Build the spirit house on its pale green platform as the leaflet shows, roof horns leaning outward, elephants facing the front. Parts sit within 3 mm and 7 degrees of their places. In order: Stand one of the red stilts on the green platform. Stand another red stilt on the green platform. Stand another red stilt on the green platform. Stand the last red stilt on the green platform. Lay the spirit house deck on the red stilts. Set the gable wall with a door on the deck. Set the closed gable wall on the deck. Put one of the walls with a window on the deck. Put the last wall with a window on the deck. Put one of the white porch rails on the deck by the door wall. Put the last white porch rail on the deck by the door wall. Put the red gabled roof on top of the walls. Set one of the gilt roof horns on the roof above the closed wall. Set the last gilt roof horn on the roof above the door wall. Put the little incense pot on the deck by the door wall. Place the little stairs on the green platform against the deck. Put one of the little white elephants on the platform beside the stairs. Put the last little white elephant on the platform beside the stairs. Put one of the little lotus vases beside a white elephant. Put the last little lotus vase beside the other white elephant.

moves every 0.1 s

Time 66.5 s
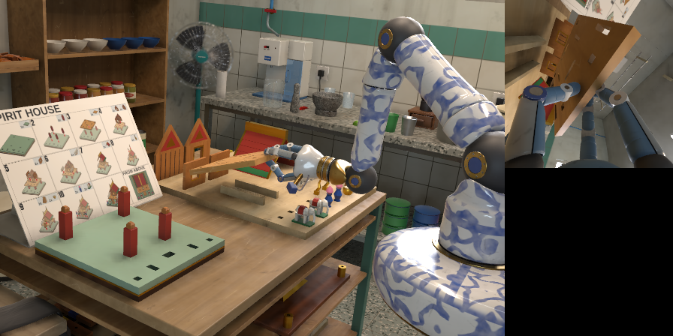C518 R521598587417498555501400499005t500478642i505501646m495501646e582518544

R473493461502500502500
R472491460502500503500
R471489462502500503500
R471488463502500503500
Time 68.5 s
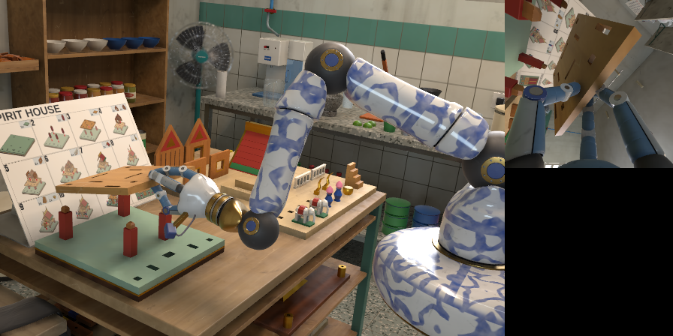C518 R462593509418485555512401491005t500478642i505501646m495501646e542532506

R496509495
R499505499
hold
hold
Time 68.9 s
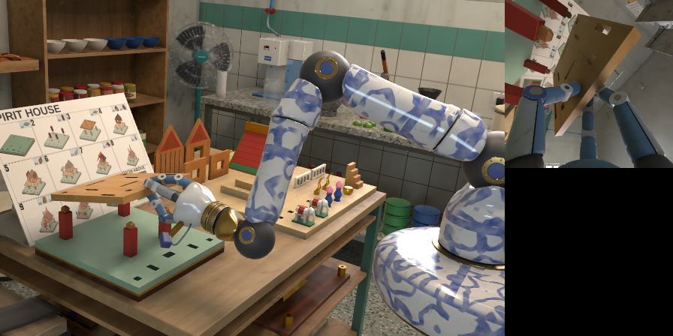C518 R461596508418485555512401491005t500478642i505501646m495501646e540535505

R501499500
hold
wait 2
R500500500
R499502500501500501500
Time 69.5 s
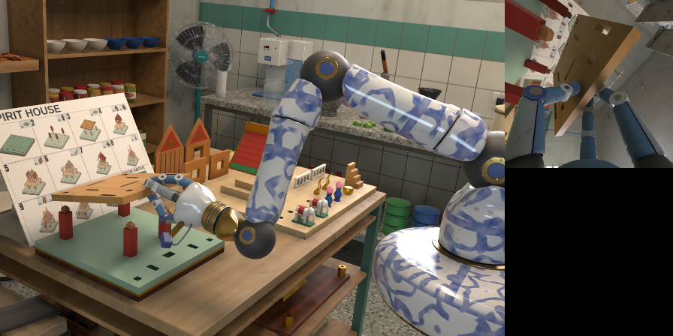C518 R461596508417485554512401491005t500478642i505501646m495501646e540535505

R499504501502500501500
R499505501
R500505500
R500504500e499506503
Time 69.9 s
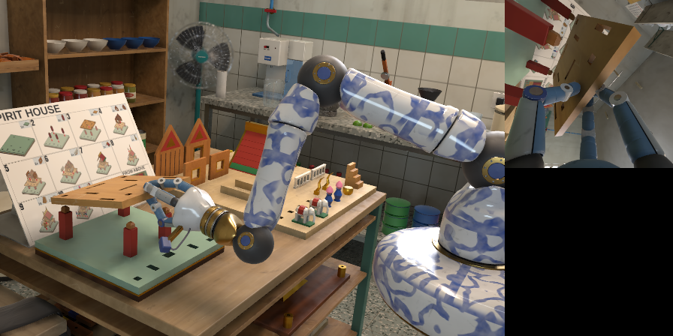C518 R461598508418484554512401490005t500478642i505501646m495501646e539538505

R500504500
R500504501
R501505500
R501505499
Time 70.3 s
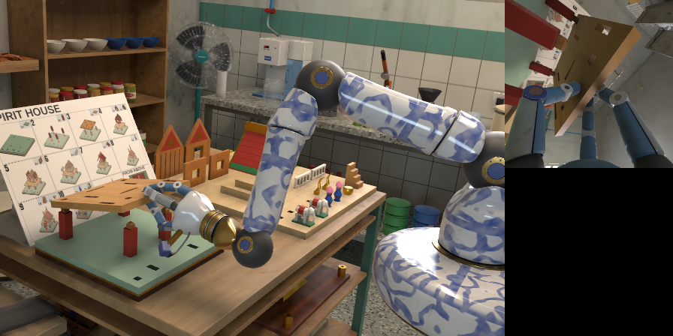C518 R461600508418484554512401490005t500478642i505501646m495501646e539540506

R500504500
R500504500
R501504500
R501505499500500500500
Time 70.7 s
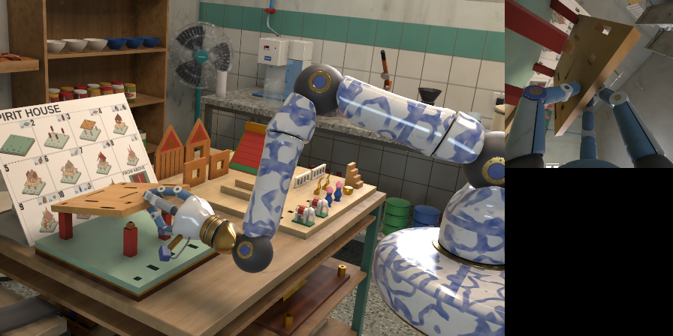C518 R461603508418484554512401490005t500478642i505501646m495501646e538542505

R501504499
R501504500500500500500
R501504500500500499500
R501505500499500499500
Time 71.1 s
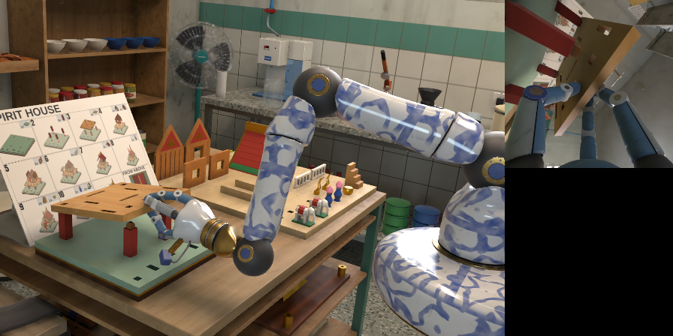C518 R461605508417486554511401490005t500477642i505501646m495501646e538543505

R501505499
R501505499
R501505499500500499500t500520491i466482466
R501505500499500499500
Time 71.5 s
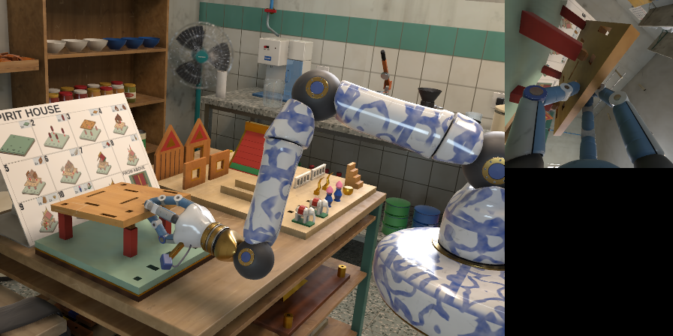C518 R461607508417487555510401491005t500477642i505500646m495500646e537544505

R501504500499500499500
R500504500499500499500
R500505500499500498500
R500505500
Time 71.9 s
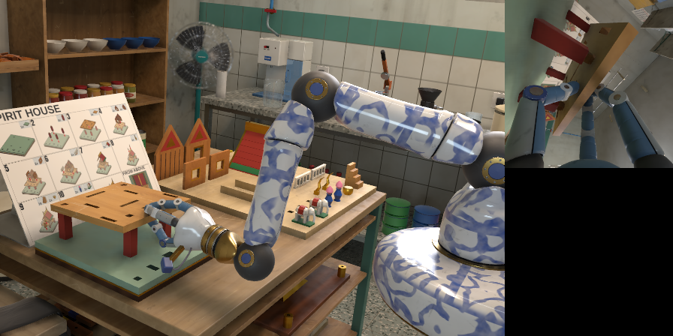C518 R461609508417490555508401493006t500476643i505500646m495500646e537545506

R501504500499500499500
R501504500499500498500
R501505500499500498500
R500505500t500522489
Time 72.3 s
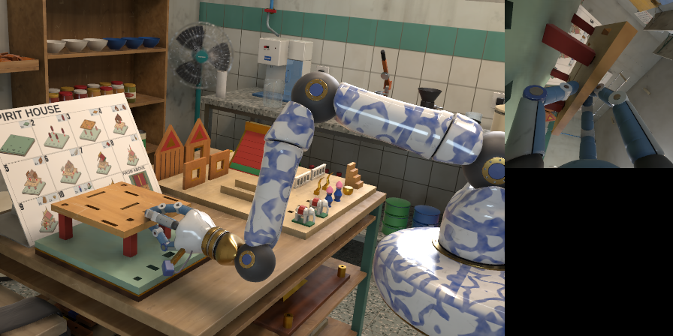C518 R462612508417492555505400494006t500475643i505499646m495499646e537546506

R500504500499500499500
hold
Rt500522489i465483466m536482465
R499500500500500500500
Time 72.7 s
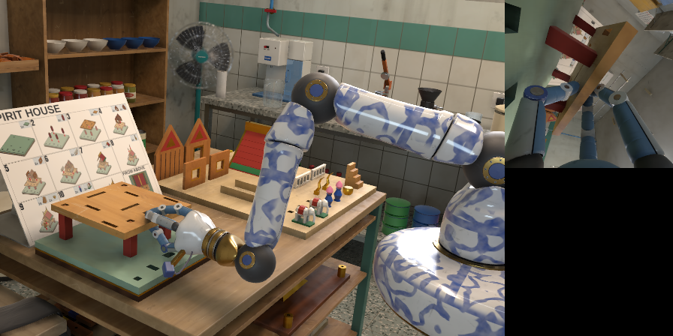C518 R462612508417493555505400495006t500476643i505500646m495500646e537546506

Rt500522489i465482466
hold
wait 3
R500501500t500512495i480490485m521490485
R500502501t500499500i499500500m501500500
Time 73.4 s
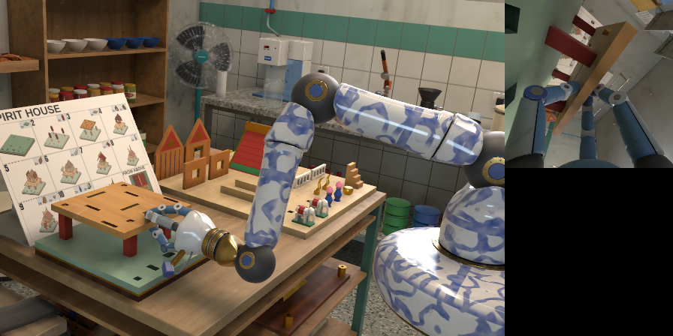C518 R462612508417493555505400495006t500476644i505500646m495500646e537546506

Ri501500500m499500500
R499502501t500498500i501500500m499500500
Rt500498500i501499499m499499499
Rt500497500i501499499m499499499
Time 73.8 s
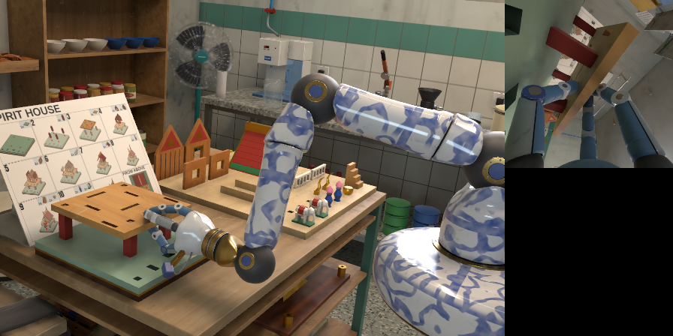C518 R462612508417493555505400495011t500473644i507503647m493503647e537546506

R500501500t500490502i511506499m489506499
Rt500486502i521512498m479512498
Rt500489502i526516497m475516497
Ri515510500m485510499
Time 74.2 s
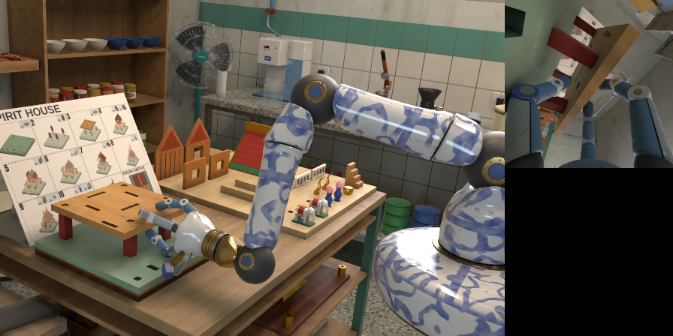C518 R462613508417493555505400495050t500460646i527514645m474514645e537546506

R502499499t500500501i505504501m495504501
R508499494t500502501i498500502m502500502
R516499489t500504500i497499501
R519494487t500504500
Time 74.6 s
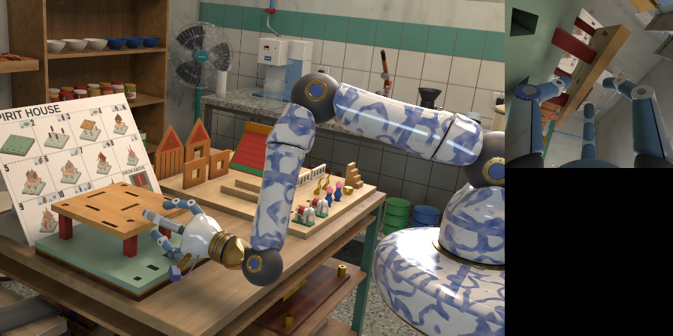C518 R466613505417493555505400495051t500463646i528516646m473516647e537546505

R519486487t500504500
R516474490t500504500
R513464492t500504500
R511459493t500503500
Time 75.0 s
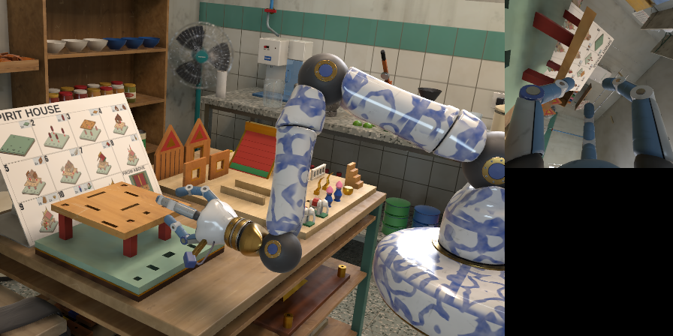C518 R472603501417493555505400495047t500467646i527516646m473516647e539537504

R511458493e515466502
R511458493
R510459493
R508466494501500500500
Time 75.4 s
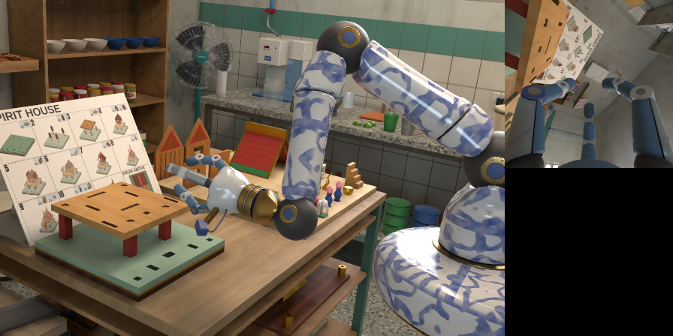C518 R477584498417493555505400495046t500469646i527516646m473516647e546522505

R506475495
R504486498
hold
R500499500
hold
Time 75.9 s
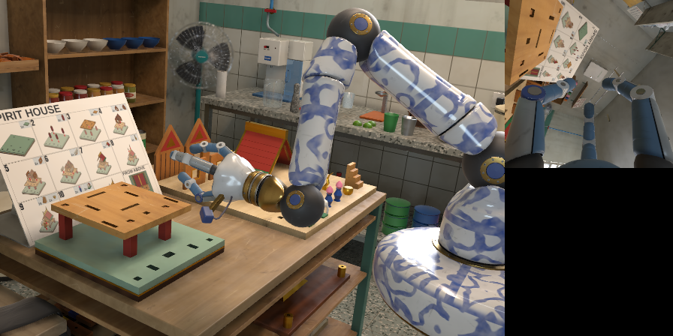C518 R478579497417493555505400495046t500469646i527516646m473516647e550516504

hold
R498501502499500500500
R493503505498500499500
R486506509497499499500
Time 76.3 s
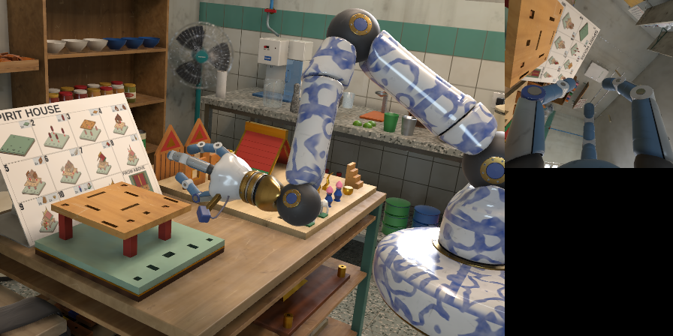C518 R476580498417495555504400496046t500469646i527516646m473516647e550516504

R478510514495498498500
R471512519493498497500
R466513525492497496500e503502510
R462514531491496495500e504501511
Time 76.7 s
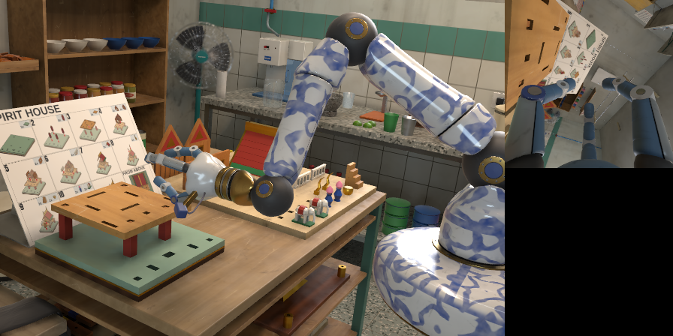C518 R463585507415503552500400506046t500469646i527516646m473516647e550518508

R459514538490495494500e505501513
R458513545490495494500e506502516
R459510551490494493500e507503518
R462508558490493491500e509503519
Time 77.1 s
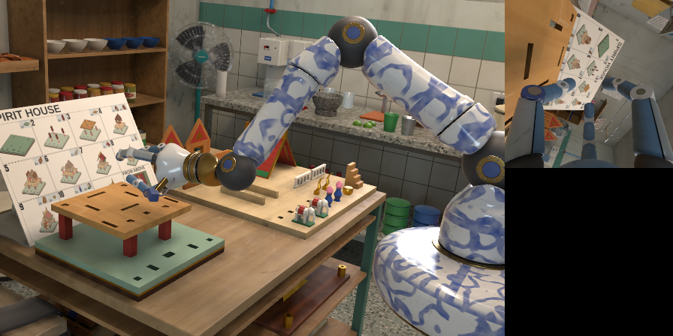C518 R445591525413518545490402519046t500469646i527516646m473516647e552519514

R469505565491493490500e510503520
R478503569492494489500e511503520
R488500573492494488500e511503521
R499498576493495486500e512503520
